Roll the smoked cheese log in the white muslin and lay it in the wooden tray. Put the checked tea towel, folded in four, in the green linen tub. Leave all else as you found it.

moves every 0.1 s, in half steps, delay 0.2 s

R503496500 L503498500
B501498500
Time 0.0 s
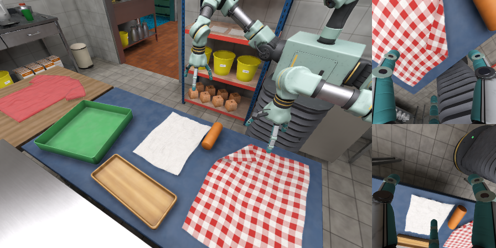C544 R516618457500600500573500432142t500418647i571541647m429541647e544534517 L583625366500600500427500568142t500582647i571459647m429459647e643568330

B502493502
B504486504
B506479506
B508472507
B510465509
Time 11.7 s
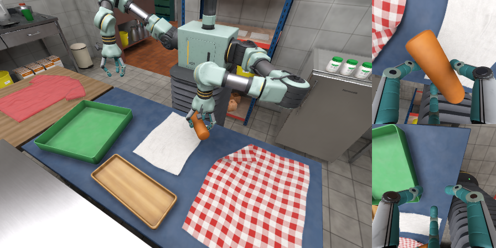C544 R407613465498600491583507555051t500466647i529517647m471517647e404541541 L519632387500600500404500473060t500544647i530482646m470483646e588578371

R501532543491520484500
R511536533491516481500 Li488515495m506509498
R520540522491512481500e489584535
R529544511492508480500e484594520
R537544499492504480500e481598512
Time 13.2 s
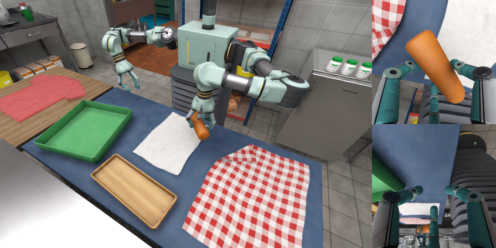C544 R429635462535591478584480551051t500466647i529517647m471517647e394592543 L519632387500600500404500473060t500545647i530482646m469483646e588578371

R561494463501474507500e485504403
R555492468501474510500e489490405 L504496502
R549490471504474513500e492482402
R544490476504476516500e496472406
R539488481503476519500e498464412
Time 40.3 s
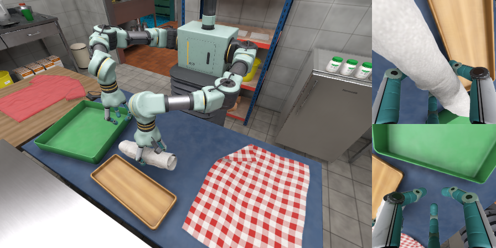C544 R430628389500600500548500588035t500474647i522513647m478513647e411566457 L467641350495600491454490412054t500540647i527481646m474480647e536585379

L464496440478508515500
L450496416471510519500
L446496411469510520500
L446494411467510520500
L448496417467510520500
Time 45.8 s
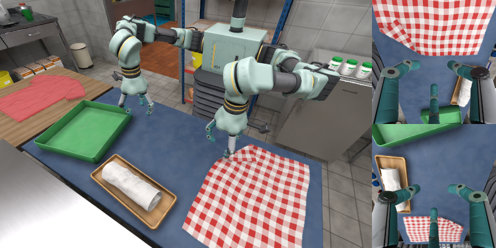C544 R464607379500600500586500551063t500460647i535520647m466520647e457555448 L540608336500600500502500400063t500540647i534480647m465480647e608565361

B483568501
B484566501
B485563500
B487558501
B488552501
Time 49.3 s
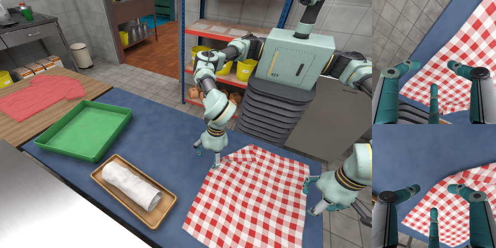C544 R527641347500600501594500465063t500460647i535520647m466520647e523579418 L606640303500600500423500436063t500540647i535480647m465480647e666581343

R499558499499510499500 L500558497499510501500
R501550501 L501548501
R501532504 L501532504
R503520503 L503518503
R501508504 L501510504
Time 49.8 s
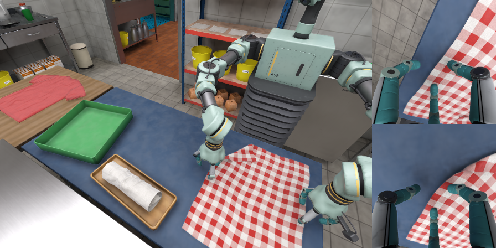C544 R526655345501600500587500451063t500460647i535520647m466520647e525589416 L606655301500600500414500449063t500540647i535480647m465480647e664590343

R501508504 L500508503
hold
hold
hold
R503504503t500504500i497498500m504498500 L500504503t500496500i496502500m503502500
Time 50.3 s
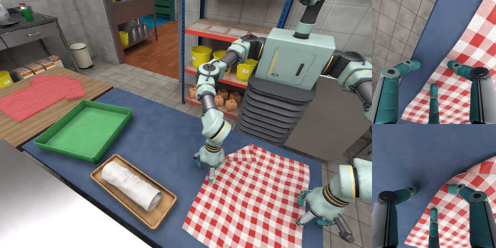C544 R526657345501600499587499451063t500460647i534520646m465520647e525590416 L606657301500600500414500449063t500540647i535480647m466480646e663591343

R504504502501500501500t500505500i496498500m505498500 L498504504t500495500i495503500m504503500
R506504500t500505500i496498500 Lt500495500
Rt500505500i496498500m505498500 L497504506t500495500i495503500m504503500
R504504502t500505500i496498500m504498500 Lt500495500i495503500m504503500
R504504502t500505500m504498500 L497504506t500495500i495503500
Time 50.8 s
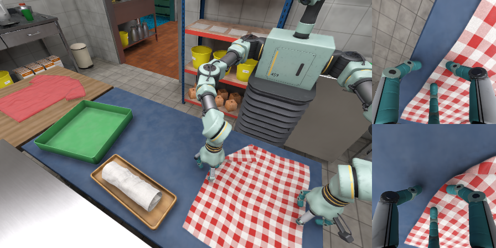C544 R527657344500600500587500451055t500465647i531518646m469517646e526590415 L606657301500600500414500449055t500535647i531482647m469482646e662591343

R504504502t500505500i496498500m504498500 Lt500495500i495503500m503502501
R504504502t500505500m504498500 L497502506t500495500i495503500m503502501
R504502502t500505500i497498500m504498500 Lt500495500i495503500m503503501
R504502502t500505500i497499501m504499501 L498502504t500495500i495503500m504503500
R504502502t500505500i497499501m504499501 L498502504t500495500i495503500m504503500
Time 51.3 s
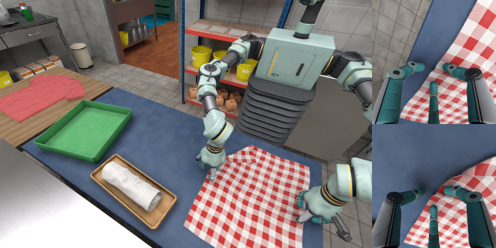C544 R528657344500600500587500451042t500473647i527515646m474514646e526590414 L605657302500600500414500449041t500527647i525486647m474484646e662591343

Rt500505500i497499501m504499501 L498502504t500495500i495503500m504503500
R504504502t500505500i496498500m505498500 L500502506t500495500i495503500m503503500
R504504502t500505500i496498500m505498500 L500502506t500495500i495503500m503503500
R506504503t500505500i496498500m505498500 L498502507t500495500i495503500m503503500
R506502503t500505500i496499500m504498500 Lt500495500i495503500m503503501
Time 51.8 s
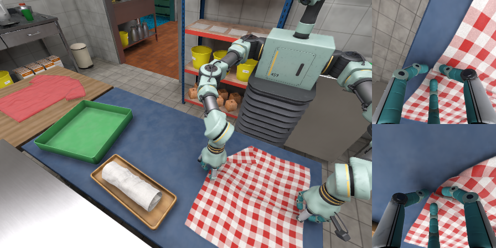C544 R528657343500600500587500451031t500480647i523513646m479512647e527590414 L604657302499600500414499449027t500520647i518490647m480487646e662591344

Rt500505500i496499500m504498500 L497502506t500495500i495503500m503502501
R504502502t500505500i497499501m504498501 Lt500495500i495503500m503503500
R504502502t500505500i497498501 L498502504t500495500i495503500m504503500
R504502502t500505500i497498500m504498500 L500502506t500495500i495503499m504503500
R504502502t500505500i496498500m505498500 L498502507t500495500i494503499m504503500
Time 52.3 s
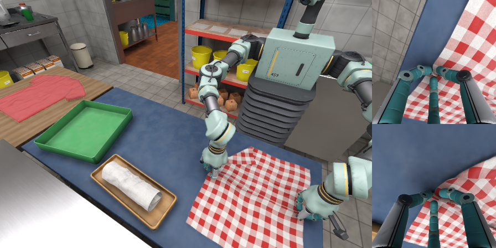C544 R529657343500600500587500451016t500488647i517510646m485508646e527590414 L603657302499600500414499449013t500513647i511494647m485490646e661591344

R504502502t500505500i496498500m504498500 Lt500494500i494503499m504503500
Rt500505500i496498500m504498500 Lt500499499i494504499m505503500
Rt500506499i496498500m504497500 L500504506i497502498m506504499
Rt500506499i495498500m505497500 Lt500494497i494504496m505503497
R503500503t500503498i495497499m501499499 L500500503t500488495i488507492m510506493
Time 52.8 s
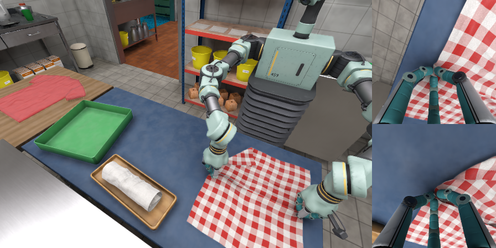C544 R530657343500600500587500451006t500494648i513507647m490506647e528590413 L603657303499600500414499449007t500510648i508495649m488493648e661590344

R503480503i494497499 L501480501t500484492i482511488m515509490
R501456504i493496499 L503454503t500483492i480512487m517510489
R501434504 L503432503t500484492
R503426506t500506497i494497496m506496497 L503424506
R503426506t500511494i488493492m512492493 L501426504
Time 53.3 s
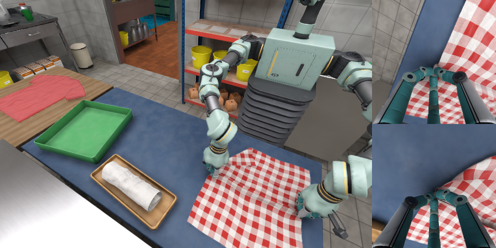C544 R530653342500600500587500451004t500494648i510506649m489507647e527586414 L603653303500600500414500449004t500508647i507494648m489492647e662587343

R501432504t500516491i482490487m518489489 L501432504
R500452503t500516491i481488487m518489488 L503454503
hold
L503492503501500499500
hold
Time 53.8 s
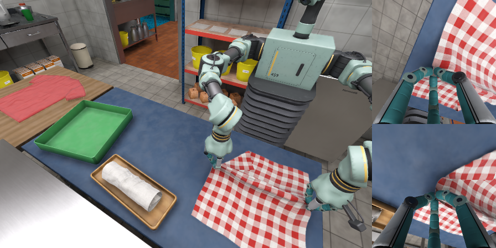C544 R530640343500600500587500451002t500495647i510507648m491507647e527578414 L603640303500600500414499449004t500508647i507494648m489492647e662579343

hold
hold
R506448513 L505448512e496482501
R509398522 L510400520
R514360530 L516362529
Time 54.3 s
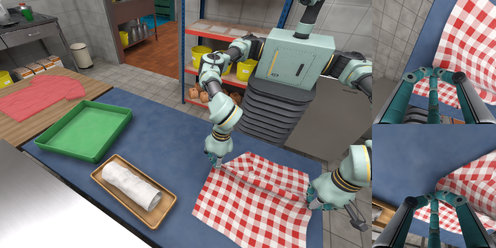C544 R530639343500600500587500451002t500495647i510507648m491507647e527578414 L603639303500600500414500449004t500508647i507494648m489492647e661579343

R517360539 L521358538
R526370552501500499500 L527370551
R534384567 L537382567501500499500
R548400589503500497500 L548400589503500497500
R559412609506500497500 L558410607506500497500
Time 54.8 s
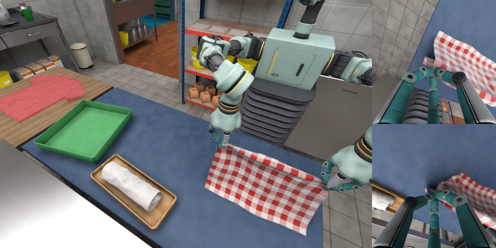C544 R533613349500600500587500451002t500495647i510507648m491507647e525561419 L606613309500600500414500449004t500508647i507494648m489492647e667564345

R565420622507500496500 L567422620507500496500
R568428628507500496500e469468558 L569430626507500496500
R571442631507500496500 L571442631507500496500
R571456631507500496500 L571456631507500496500
R572472632509500495500 L572472635509500495500e558504507
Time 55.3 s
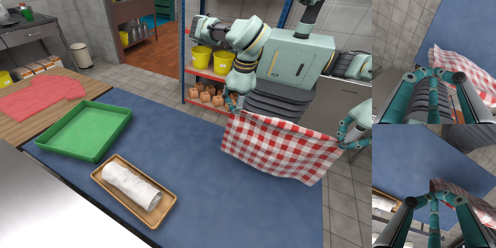C544 R547592375502600503587500451002t500495647i510507648m491507647e515548436 L621592335502600503414503449004t500508647i507494648m490492647e688550348

R573484634509500495500 L573484636509500495500
R575492638509500495500 L575490638510500496500
R573498634509500495500 L572496632510500496500
R563512616509500495500 L563512616510500496500
R550532593507500496500 L550532593507500496500
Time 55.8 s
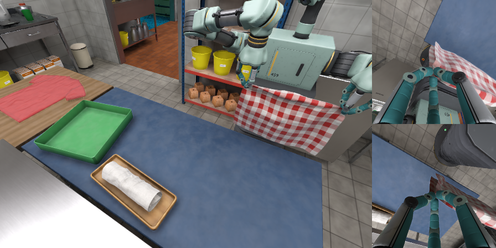C544 R562587402504600508587500451002t500495647i510507648m491507647e511548444 L635587362504600508414508449004t500508647i507494648m490492647e698551350

R529562555 L527562556
R514586525 L512586525
R501600501503500497500 L500600503
R495602488 L493602490
R484592471500500500500 L483592472499500501500
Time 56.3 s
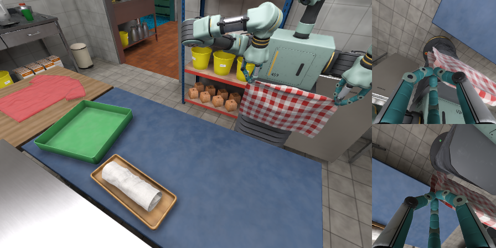C544 R572599420506599511587500451002t500495647i510507648m491507647e507561442 L645599380507599511414511450004t500508647i507494648m489492647e703564347

R474580451496500501500 L472580452497500503500
R462566429493500504500 L459566429493500504500
R452560411491500505500 L452558411493500504500
R445556401491500505500 L445554401491500505500
R442554398491500505500 L444554397493500504500
